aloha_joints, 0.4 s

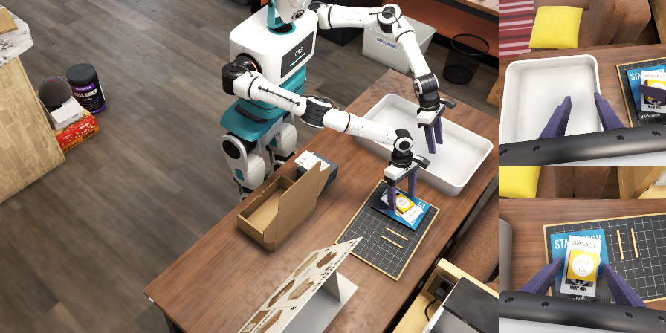R joints 91 -3 -124 34 -76 61 53, 690 -93 64, 30 -8 -95, -26 -97 0, 92. L joints 106 15 -124 62 -79 55 46, 689 137 158, 41 0 -91, 0 -100 0, 51. Torso joints 395. Base. Camera 866 -1209 1408, -40 51 -76, 79 61 0
[1.853, 0.253, -2.162, 1.083, -1.382, 0.955, 0.807, 0.40, 1.585, -0.047, -2.166, 0.600, -1.319, 1.060, 0.926, 0.72, 0.395, 0.000, 0.000, 0.000]

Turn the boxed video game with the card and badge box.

[1.853, 0.254, -2.162, 1.083, -1.382, 0.955, 0.807, 0.40, 1.585, -0.047, -2.167, 0.601, -1.319, 1.060, 0.928, 0.84, 0.395, 0.000, 0.000, 0.000]
